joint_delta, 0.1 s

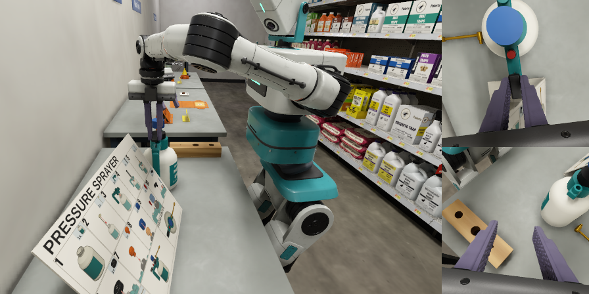R joints 92 59 -89 80 -52 101 -98, 423 -277 243, -34 51 -79, 83 55 -1, 57. L joints 110 16 -103 88 -71 83 -25, 464 34 232, 0 -1 -100, -100 6 0, 17. Torso joints 336. Base. Camera 399 787 536, -17 -90 -41, -98 16 6

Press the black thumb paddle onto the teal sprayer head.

L487500493506487486504484
